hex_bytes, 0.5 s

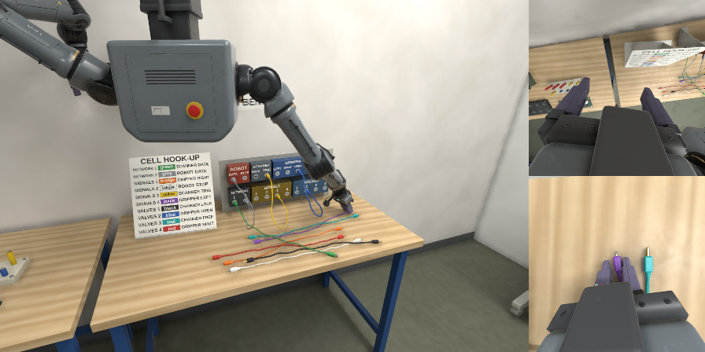R 435 697 1245, 46 85 26, 50 0 -87, 23. L -681 91 1105, 2 99 10, 100 -2 0, 94. Base. Camera 714, 0 38 93, 100 0 0

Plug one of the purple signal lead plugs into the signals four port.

800800800805807806FFF800800800800800800000800800800
